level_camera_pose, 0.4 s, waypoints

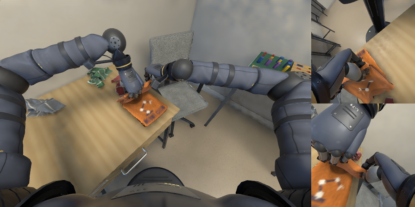R -31 366 420, -22 94 24, -64 -33 69, 3, tips 12 38 124, 18 56 125, 4 56 127, -13 50 122, -27 50 109. L -119 370 333, -22 95 24, -64 -32 70, 2, tips 19 -31 124, 21 -49 125, 5 -47 126, -13 -48 121, -27 -48 109. Base. Head 0 52. Camera 1327, 0 79 61, 100 0 0
R492591355478594524436467569003t500500500i500500500m500500500r500500500l500500500 L470592333478595524436468570002t500500500i500500500m500500500r500500500l500500500 B500500500 E500500

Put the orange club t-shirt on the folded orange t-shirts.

R504602345485597517434477571000t508535482i502480491m501485492r500498499 L482603323486598516434478572000t501463483i497522488m500511494 E499500
